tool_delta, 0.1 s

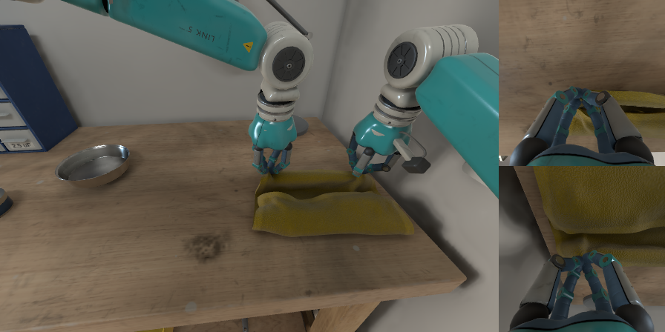R 227 251 339, 2 98 22, -74 -13 65, 0, tips 0 -5 121, 10 0 123, 0 5 124, -4 0 125. L 39 254 349, -2 99 17, 67 -11 74, 1, tips 0 5 124, 7 0 124, 0 -9 123, -9 0 123. Base. Camera 318, 0 59 81, 100 0 0

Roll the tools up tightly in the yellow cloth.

R516482486496496500500t500521482i464500468m500464464r540500461 L479479487499501500499t500471477i462500464m500536469r536500468 B500500500
